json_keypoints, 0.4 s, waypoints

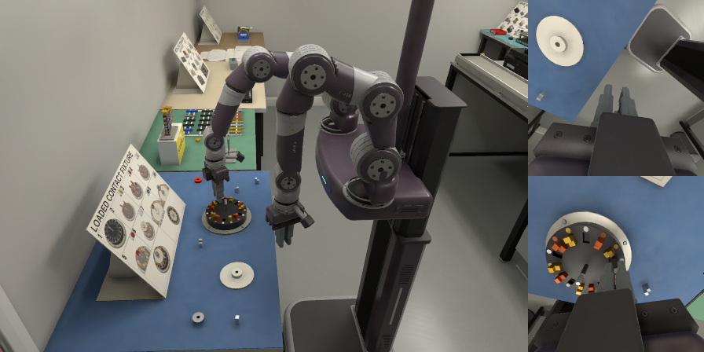R 479 -117 74, -1 0 -100, 49 -87 0, 7. L 277 179 122, 1 0 -100, -92 -39 -1, 14. Base. Camera 374 963 877, -4 -83 -56, -100 5 0
{"right": {"points": [479.7, -117.1, 193.9, 472.3, -105.3, 73.9, 485.5, -129.0, 73.8]}, "left": {"points": [275.5, 179.5, 242.0, 261.1, 172.7, 121.9, 292.4, 186.0, 122.2]}, "base": [0.0, 0.0, 0.000]}

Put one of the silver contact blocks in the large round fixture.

{"right": {"points": [479.3, -117.4, 185.5, 473.7, -108.6, 65.5, 483.5, -126.1, 65.4]}, "left": {"points": [275.5, 179.5, 242.0, 261.2, 172.9, 121.8, 292.5, 186.2, 122.2]}}
